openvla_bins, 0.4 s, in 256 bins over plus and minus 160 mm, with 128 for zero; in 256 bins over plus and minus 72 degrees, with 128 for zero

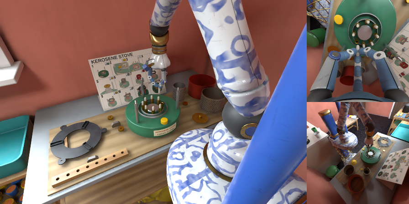R 28 -80 740, 3 81 58, -40 -52 75, 5, tips 0 -11 146, 9 5 146, -9 5 146. Base. Camera 1366, -3 -81 -58

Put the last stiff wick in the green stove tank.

137 154 153 128 132 131 0 128 128 128 128 128 128 128 128 128 128 128 128
